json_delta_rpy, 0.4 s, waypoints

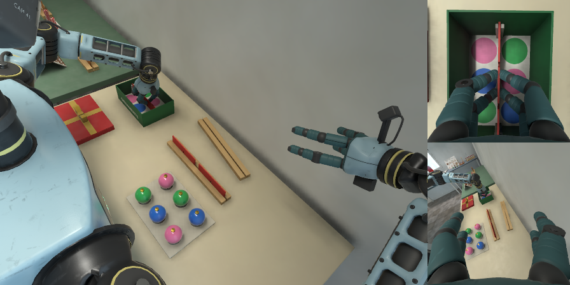R 520 -197 355, 14 88 -46, 91 -29 -30, 112, tips 19 -66 131, 19 66 131, -19 66 131, -19 -66 131. L 458 459 42, -1 37 -93, 100 1 -1, 0, tips 19 7 130, 19 -7 130, -19 -7 130, -19 7 130. Base. Camera 103 -323 743, 46 48 -75, 77 -63 7

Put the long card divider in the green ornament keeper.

{"right": {"position": {"x": -0.2, "y": 0.0, "z": 0.1}}, "left": {"position": {"x": 0.2, "y": -0.1, "z": -5.2}, "rotation": {"roll": 0.0, "pitch": -0.1, "yaw": 0.0}, "thumb": {"thumb_x": 0.0, "thumb_y": -12.8, "thumb_z": -6.3}, "index": {"index_x": 0.0, "index_y": 20.6, "index_z": -11.2}, "middle": {"middle_x": 0.0, "middle_y": 19.0, "middle_z": -10.0}, "ring": {"ring_x": 0.0, "ring_y": -20.6, "ring_z": -11.2}}, "base": {"forward": -0.2, "left": -0.1, "turn_left": 0.0}}
